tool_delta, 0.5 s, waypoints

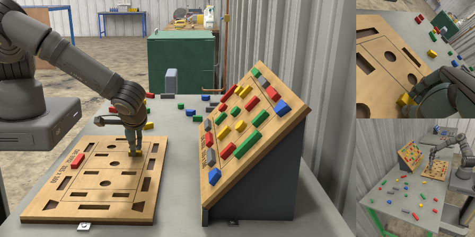R -124 400 840, -2 100 2, 5 -2 100, 10, tips 13 29 105, 18 51 105, 4 51 104. Base. Camera 433, 0 34 94, 100 1 0

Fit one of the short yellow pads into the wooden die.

R500500498500500500505t500498500i500503500m500502500 B500500500
